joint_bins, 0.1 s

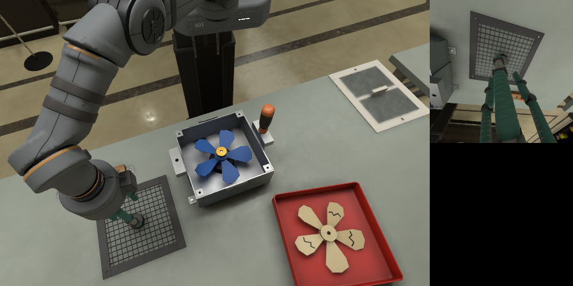R joints -7 43 69 49 -21 74 -124, 619 -275 95, -1 1 -100, 92 -38 -1, 60. Torso joints 871. Base. Camera 807 -63 687, -50 4 -86, 15 99 -4

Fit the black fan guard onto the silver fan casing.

132 124 131 125 128 128 126 120 128 128 128 128
